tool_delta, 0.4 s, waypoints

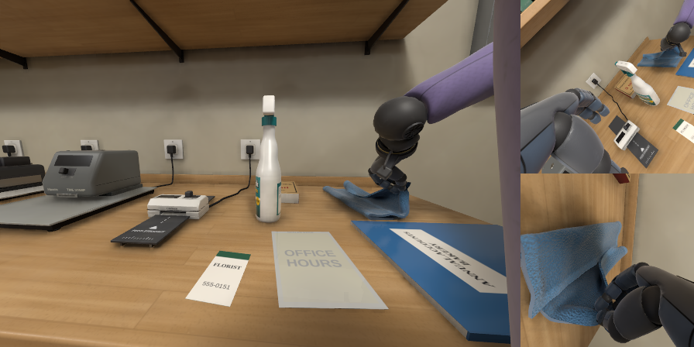R 336 94 408, 73 69 5, -15 8 99, 0, tips 18 38 103, 26 49 106, 7 49 106. L -196 -208 175, 0 100 0, -35 0 -94, 83, tips 17 11 104, 26 -92 107, 7 -92 107. Head -40 9. Camera 162, 0 15 99, 100 0 0

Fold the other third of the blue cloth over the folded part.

R499498503499505502500t504526484i500478487m500488494 L500500500 E499500
